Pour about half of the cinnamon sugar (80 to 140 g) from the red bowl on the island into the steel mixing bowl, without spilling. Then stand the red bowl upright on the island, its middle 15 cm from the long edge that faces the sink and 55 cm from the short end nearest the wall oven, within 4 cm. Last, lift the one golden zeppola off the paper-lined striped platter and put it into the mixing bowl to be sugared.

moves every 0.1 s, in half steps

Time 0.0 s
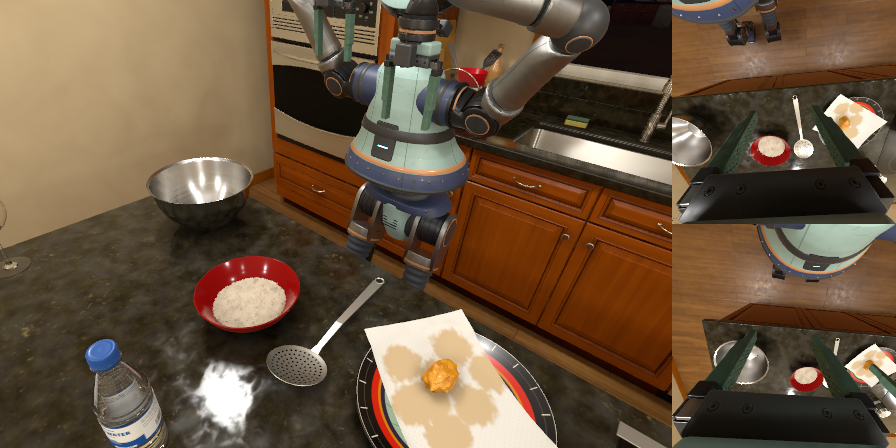C534 R500543492500600499575499434080e471506554 L535561428500600500576500435080e605516431

R500500500500500500497
R495512486498506500500
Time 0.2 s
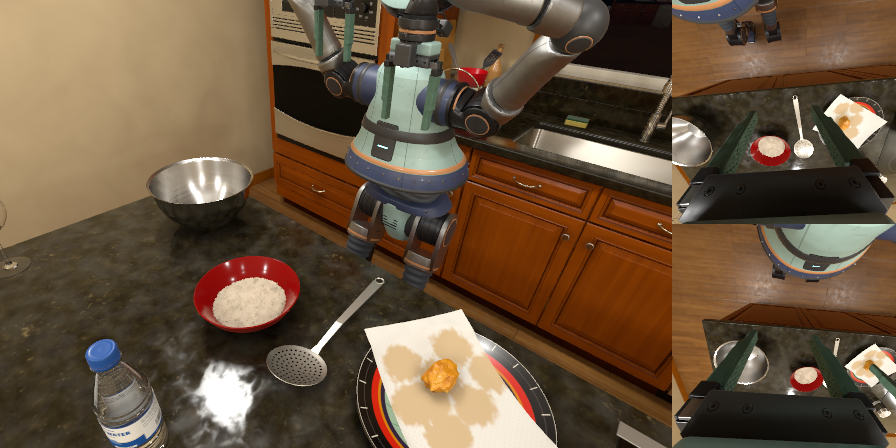C534 R500544491500600499575499434077e471506554 L536561428500600500576500435080e605516431

R488532466494512498494
R481556441490522496500
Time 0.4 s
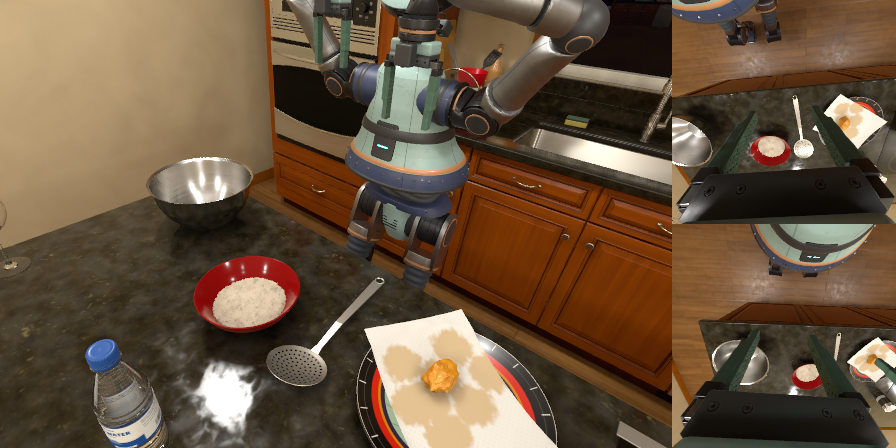C534 R498548487501600496571497430072e470507552 L536561428500600500576500435080e605516431

R474574421486530495494e485512477
R470584409482534495500e487512473
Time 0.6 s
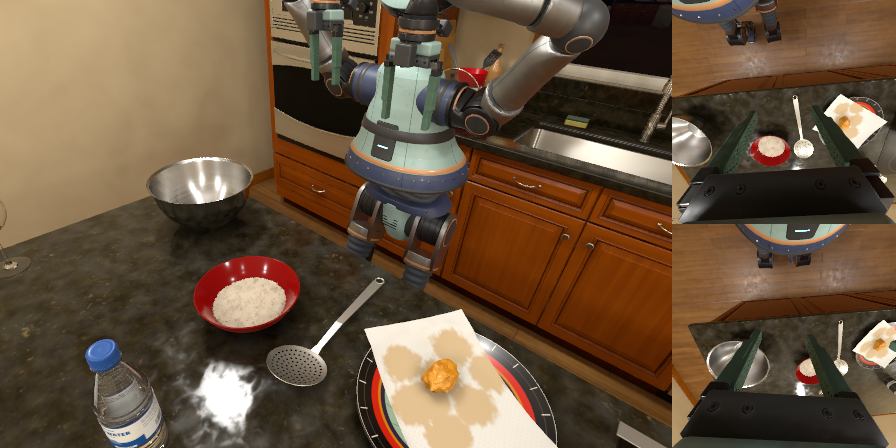C534 R495557477502600491562491422066e468508550 L535561428500600500576500435080e605516431

R470586407480536495495e486514467
R470588405482536495500e490516458
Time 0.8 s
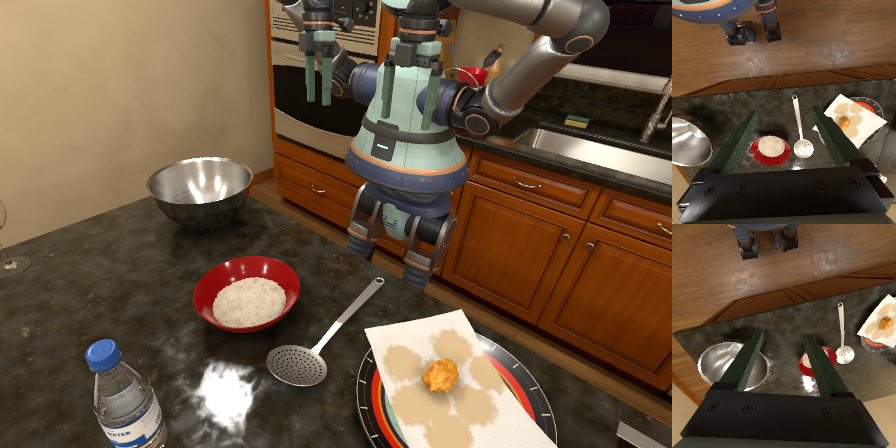C534 R492566467503599483550484415061e466509546 L536561428500600500576500435080e605516431

R468586405482536495494e494518452
R468586405480536495500e496520450
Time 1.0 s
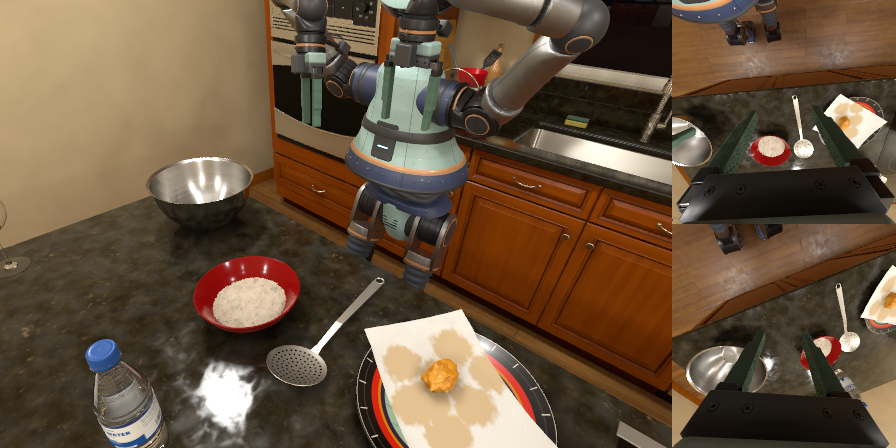C534 R488576457502597477538478410055e466511540 L536561428500600500576500435080e605516431

R466586403480536495494e499520444
R466588403480538495500e505524438
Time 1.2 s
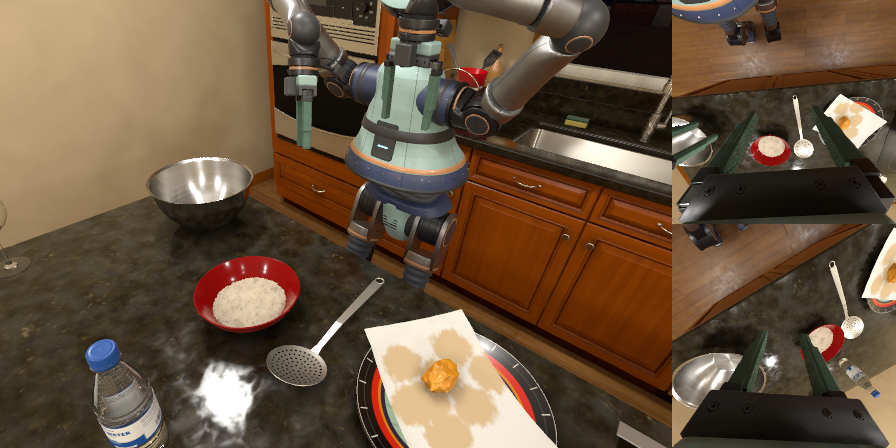C534 R484585446500595470525471408049e465514534 L535561428500600500576500435080e605516431

R466586405480538495495e509528434
R466584405480536495500e509536430
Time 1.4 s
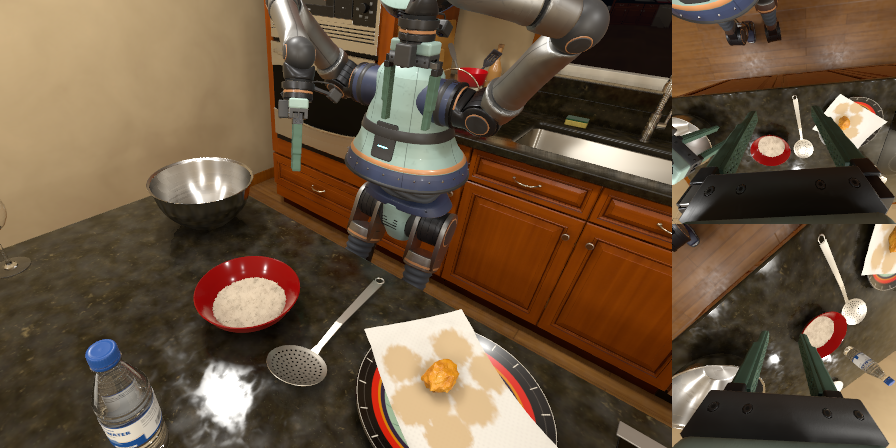C534 R480595436497593464511464407044e466517527 L536561428500600500576500435080e605516431

R466586403480536495494e497558426
R468584407482536495500e489572430
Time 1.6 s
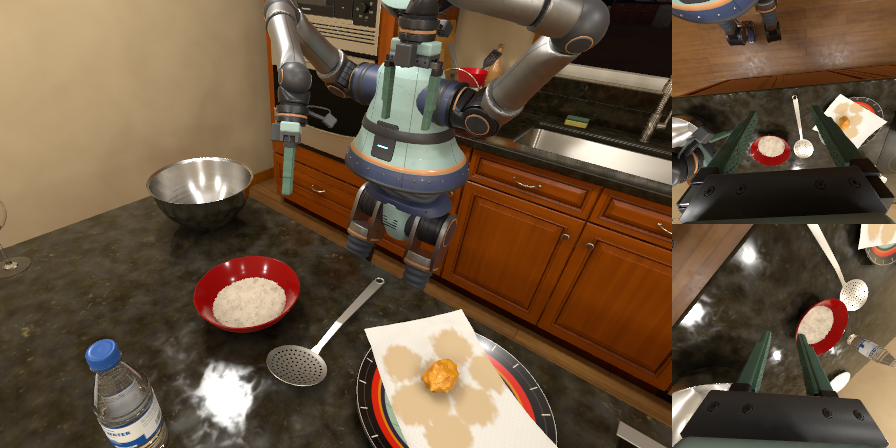C534 R478602429495591460501460409038e466523519 L536561428500600500576500435080e605516431

R468580409482534495500e487582435
R475564425484528497500e494570448
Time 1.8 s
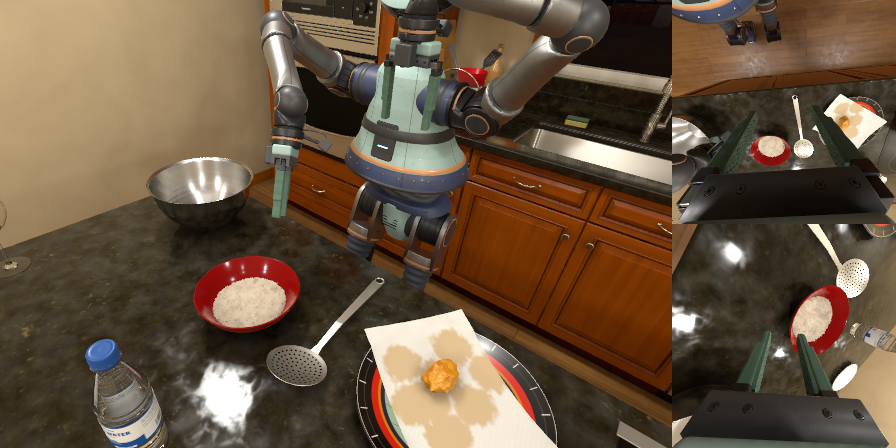C534 R473613417491588454486453413038e464532511 L535561428500600500576500435080e605516431

R482546447488520499500e500552464
R489524468492512498500e503530480
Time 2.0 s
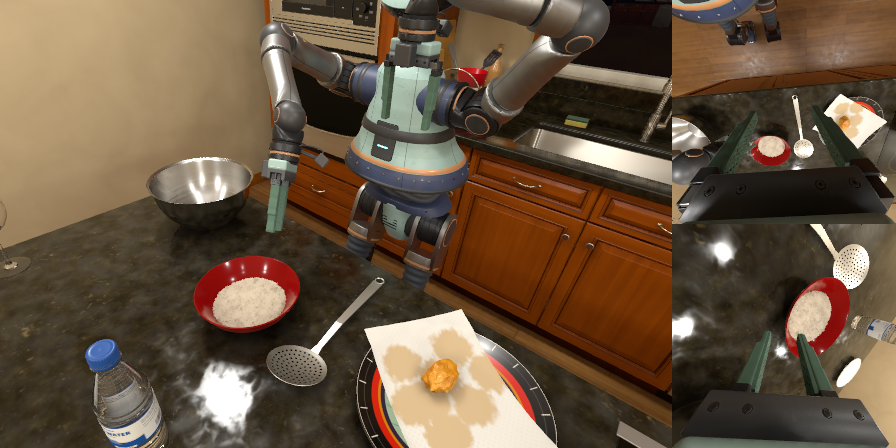C534 R472617412488587452480450416038e464538507 L535561428500600500576500435080e605516431

R495508488e502510494
hold
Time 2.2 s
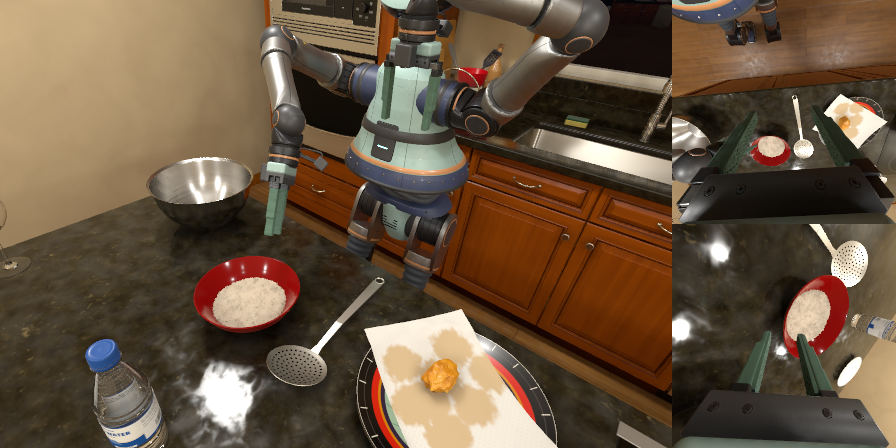C534 R471618411488586451479450416038e464540506 L536561428500600500576500435080e605516431

hold
R498502498500500502497
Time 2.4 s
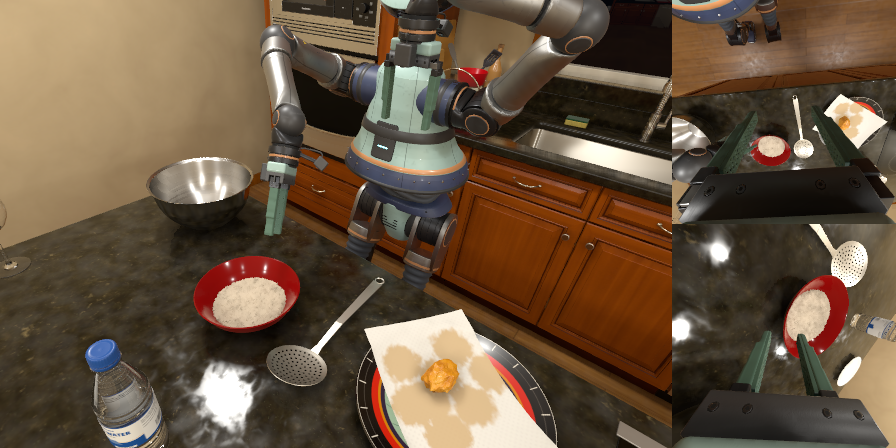C534 R471618411488586451479449416038e464539506 L536561428500600500576500435080e605516431

R495518488
R495536478500500500496
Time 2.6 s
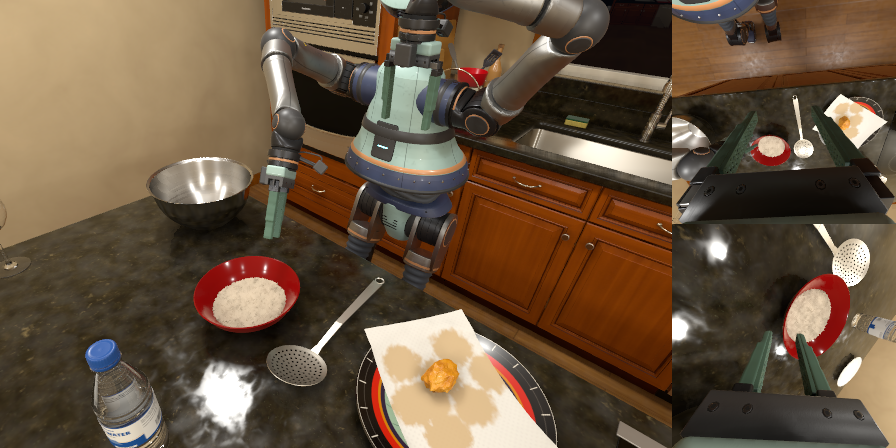C534 R471620410488586451479450416032e465541505 L536561428500600500576500435080e605516431

R493544472
R491546470498500500496
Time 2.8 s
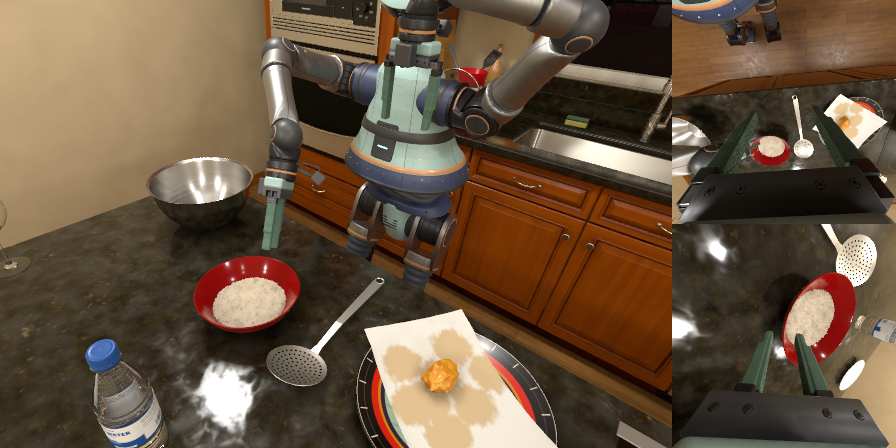C534 R470625407488586451479450416028e465545502 L535561428500600500576500435080e605516431

R495546472e505550478
R495542474e503552482
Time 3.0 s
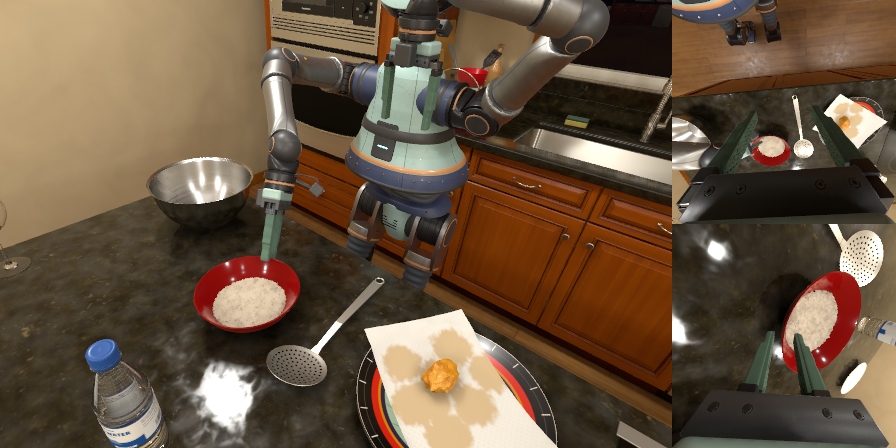C534 R469629404488586451479449416028e466551500 L536561428500600500576500435080e605516431

R495536478e505548482
R495530482500500500500
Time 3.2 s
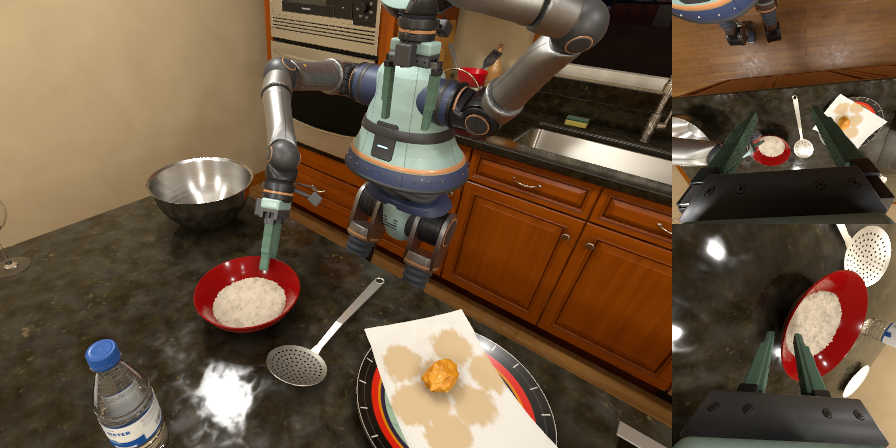C534 R468634401488586451479449416028e467556498 L535561428500600500576500435080e605516431

R498516492
R500504498500500500497
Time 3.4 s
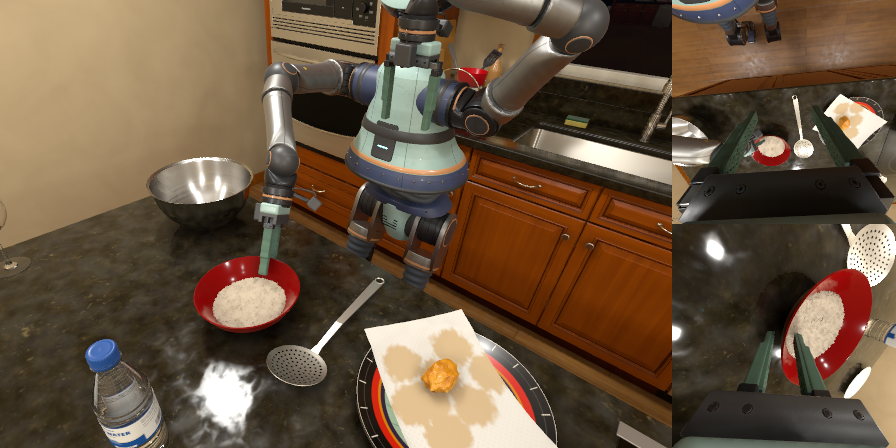C534 R468635401488586451479449416028e467559497 L535561428500600500576500435080e605516431

hold
R500500500500500500475
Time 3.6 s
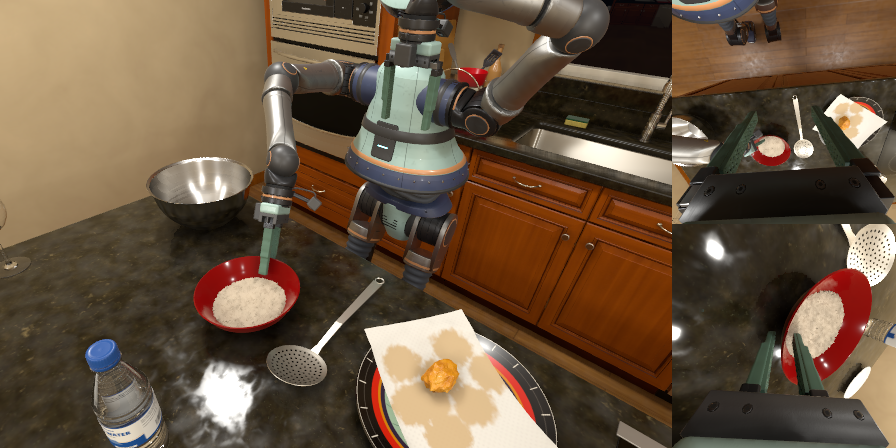C534 R468635401488586451479449416021e467559497 L536561428500600500576500435080e605516431

hold
hold
